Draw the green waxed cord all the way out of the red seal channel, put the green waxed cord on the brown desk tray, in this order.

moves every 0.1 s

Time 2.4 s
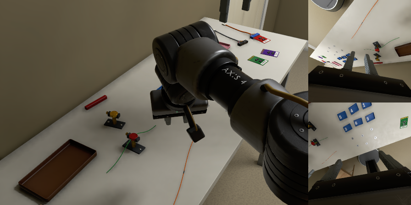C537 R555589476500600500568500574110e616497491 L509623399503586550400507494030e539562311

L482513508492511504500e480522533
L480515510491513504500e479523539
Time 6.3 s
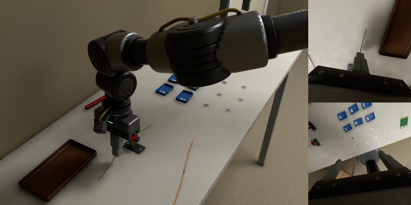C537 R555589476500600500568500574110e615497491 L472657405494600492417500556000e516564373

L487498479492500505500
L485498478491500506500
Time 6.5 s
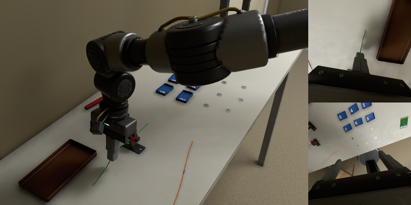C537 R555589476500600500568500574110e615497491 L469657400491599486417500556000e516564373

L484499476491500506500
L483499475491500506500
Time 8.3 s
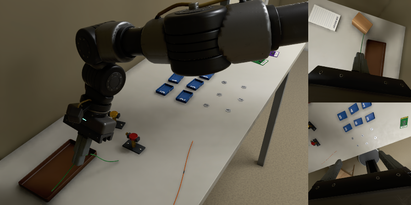C537 R555589476500600500568500574110e615497491 L451640384466588467419490557000e514556368

L481458513503502509500e498478492
L475463515503502510500e498482502
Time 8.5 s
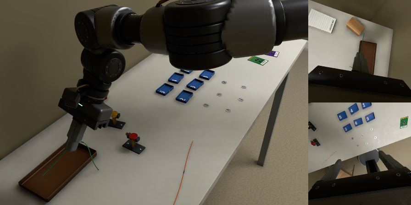C537 R555589476500600500568500574110e615497491 L448631387460586470420483558000e514551366

L469475519503501509500e498489515
L465487522503501509500e499498524
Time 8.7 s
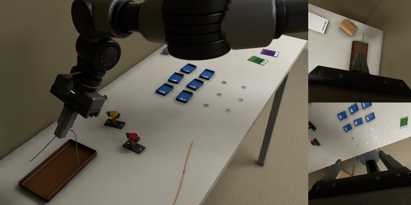C537 R555589476500600500568500574110e615497491 L442625391454584472422477558000e514549369

L467502522502501508500e500506528
L473514518502502507500
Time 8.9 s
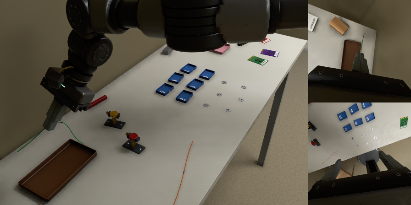C537 R555589476500600500568500574110e615497491 L434625395449582474424471558000e514550375

L485523510
L497528501501502502500
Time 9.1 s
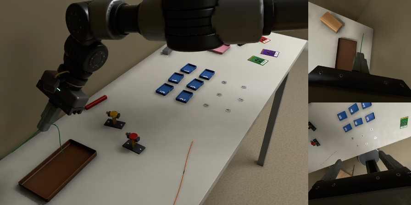C537 R555589476500600500568500574110e616497491 L431629398446581475426468559000e514553379

L508530496501504500500
L512529493502506500500
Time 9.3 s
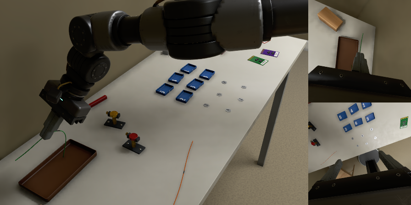C537 R555589476500600500568500574110e616497491 L432636397446581477427468560000e515557377

L513529494502507499500
L513530494502507499500
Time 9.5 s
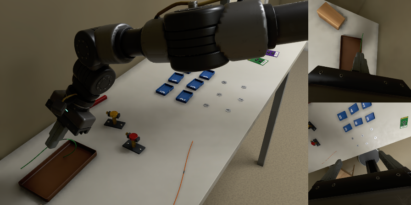C537 R555589476500600500568500574110e616497491 L434642396445581481430467563000e515559372

L512531498502509499500
L510531502502510499500
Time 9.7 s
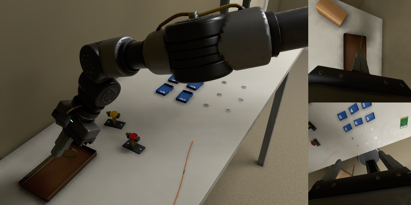C537 R555589476500600500568500574110e616497491 L437648395444582485434467567000e515562368

L506528505503509498500
L504524507503508498500
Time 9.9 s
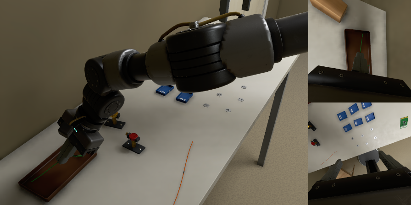C537 R555589476500600500568500574110e616497491 L438654396445583490438467571000e516565367

L502519508
L502515507500502500500
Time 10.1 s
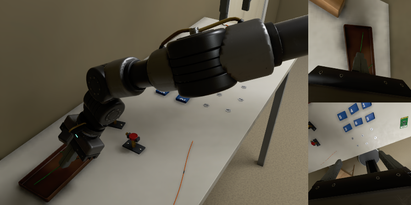C537 R555589476500600500568500574110e616497491 L439659397445583493440467573000e517567367

L501509505
hold
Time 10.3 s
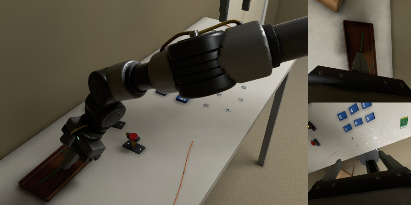C537 R555589476500600500568500574110e616497491 L439661398445583493441467573000e517569369

hold
hold
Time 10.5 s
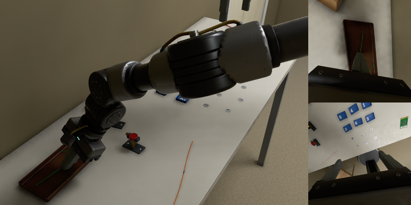C537 R555589476500600500568500574110e616497491 L439661399445583493441467573000e517569369

hold
L500499500500500500519
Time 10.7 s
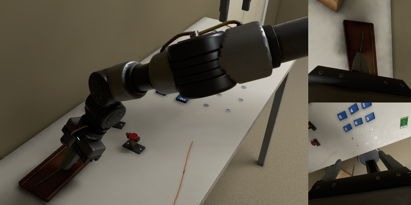C537 R555589476500600500568500574110e616497491 L439661398445583493441467573000e517569369

hold
hold
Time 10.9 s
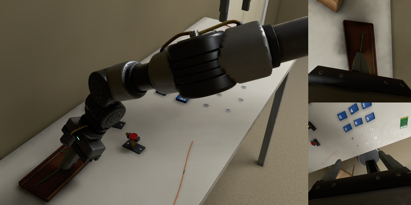C537 R555589476500600500568500574110e616497491 L439661398445583493441467573007e517569369

hold
hold
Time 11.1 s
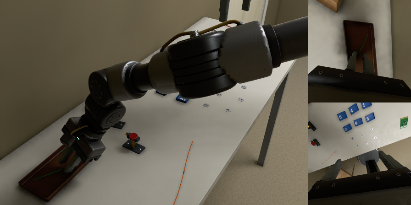C537 R555589476500600500568500574110e616497491 L439661398445583493441467573019e517569369

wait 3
L500499501
L500493501
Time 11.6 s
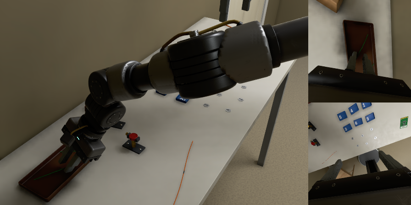C537 R555589476500600500568500574110e616497491 L439661398445583493441467573019e517569369

L501485501500500500540
L503475500500500500540
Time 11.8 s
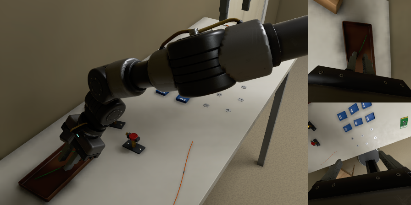C537 R555589476500600500568500574110e616497491 L439658399445583493441467573019e517567368

L505468501500500500540e497477483
L510464501500500500540e497474481
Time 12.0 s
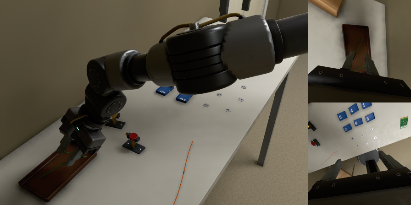C537 R555589476500600500568500574110e616497491 L440652399445583494441466573040e516562364

L514464501500500500540e498475480
L515466501500500500540
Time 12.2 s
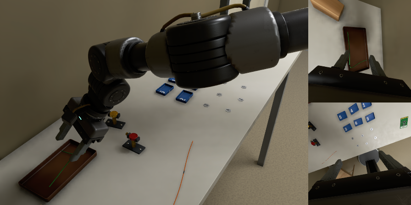C537 R555589476500600500568500574110e615497491 L443644399445583494441466573063e515557360

L513470501500500499540
L509477501500500499533
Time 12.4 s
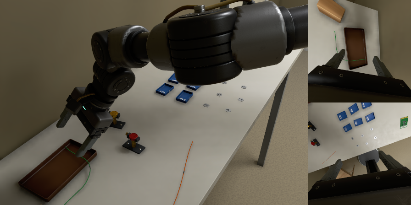C537 R555589476500600500568500574110e615497491 L445637399445583494441466573092e515553357

L506485501
L503492500
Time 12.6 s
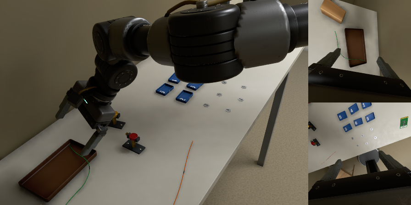C537 R555589476500600500568500574110e615497491 L447634399445583494441466573110e515552355

hold
hold
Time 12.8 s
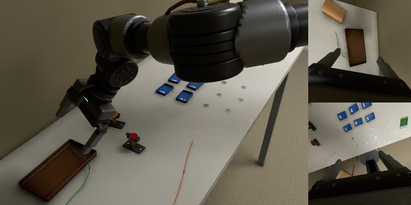C537 R555589476500600500568500574110e615497491 L447633399445583494441466573110e515551355

hold
L502505497499498499460
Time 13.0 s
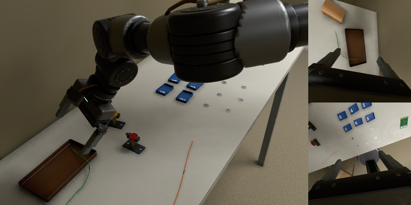C537 R555589476500600500568500574110e615497491 L447633399445583494441466573110e515551355

L503510494498495498460
L504516490496492497460
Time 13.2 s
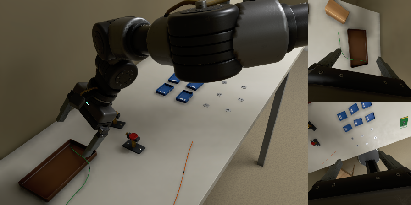C537 R555589476500600500568500574110e615497491 L448636398447584490437469571100e515552356

L504521487495490496460
L505524486494489495460
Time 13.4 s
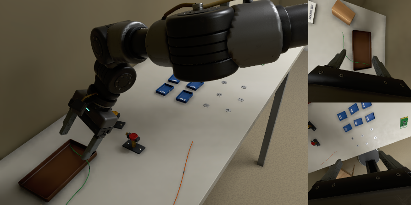C537 R555589476500600500568500574110e615497491 L449641394451585483431474567072e515554360

L505525484494488495460
L506525484494488495460
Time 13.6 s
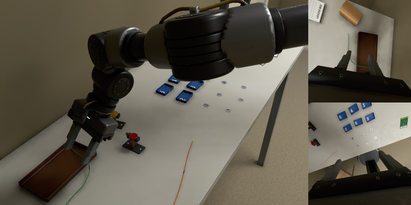C537 R555589476500600500568500574110e615497491 L449646391456586475424479562043e515558365

L506524484494488495470
L506523485495488495500
